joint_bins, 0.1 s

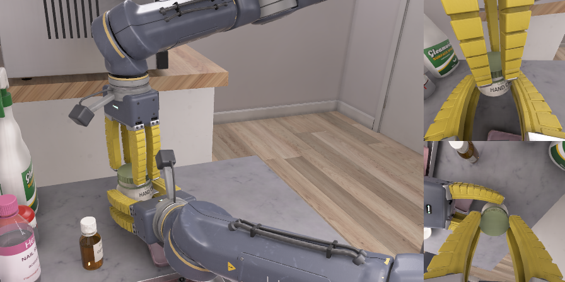R joints 70 -6 -81 48 100 -102 -142, 680 94 94, 0 0 -100, 73 -69 0, 51. L joints 27 29 -45 77 122 -28 107, 680 94 43, 57 -78 -24, -81 -59 0, 62. Camera 521 706 443, 3 -91 -42, -100 -5 3

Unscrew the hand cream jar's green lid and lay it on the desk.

129 127 128 126 130 125 124 90 128 128 128 128 128 128 128 100
